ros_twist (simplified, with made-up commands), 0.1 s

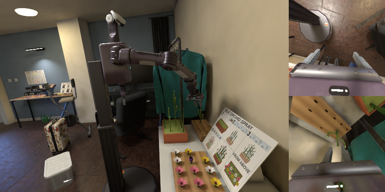R 656 -68 219, 38 26 -89, -56 83 1, 29. L 46 365 209, 0 0 -100, 0 100 0, 110. Base. Camera 101 -1103 614, 11 97 -24, 99 -14 -10

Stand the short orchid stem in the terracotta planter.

right_twist: {linear: {x: 0.053, y: 0.048, z: -0.075}, angular: {x: 0.01, y: 0.00, z: -0.08}}
right_gripper: {position: 0.029}
left_twist: {linear: {x: 0.000, y: 0.000, z: 0.000}, angular: {x: 0.00, y: 0.00, z: 0.00}}
left_gripper: {position: 0.110}
cmd_vel: {linear: {x: 0.000, y: 0.000}, angular: {z: 0.00}}
